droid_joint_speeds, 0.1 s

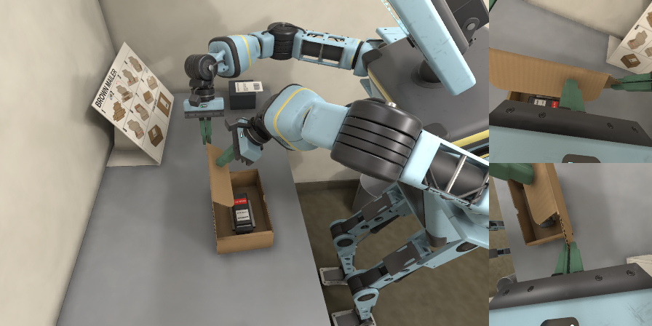R joints 116 34 -88 74 -71 77 -52, 609 -156 185, 1 42 -91, 100 -1 1, 2. L joints 147 2 -122 99 -109 58 109, 570 -34 214, 67 -6 -74, 1 -100 9, 0. Torso joints 419. Base. Camera 564 544 801, -7 -69 -72, -100 10 0

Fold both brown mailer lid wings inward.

[0.01, 0.00, 0.00, -0.01, 0.00, 0.01, 0.00, 1.00, 0.01, -0.14, -0.20, 0.13, -0.60, 0.08, 0.62, 1.00, -0.004, 0.000, 0.000, 0.00]
